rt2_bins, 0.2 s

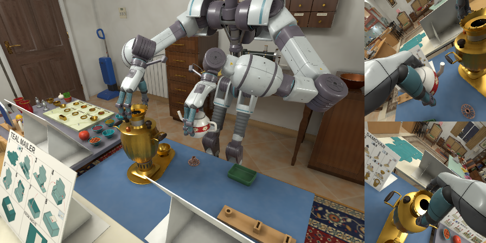R 730 -43 279, 0 0 -100, 99 16 0, 87, tips 21 4 153, 30 113 155, 6 112 154. L 626 183 234, 0 0 -100, -99 -16 0, 97, tips 22 1 155, 30 -117 157, 6 -115 155. Base. Camera 1222 633 662, -66 -57 -49, -64 77 -4

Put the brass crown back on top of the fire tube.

0 128 128 125 128 128 128 99 128 128 128 128 128 128 128 128 128 128 128 128 128 128 128 79 128 128 128 128 128 128 128 128 128 128 128 128
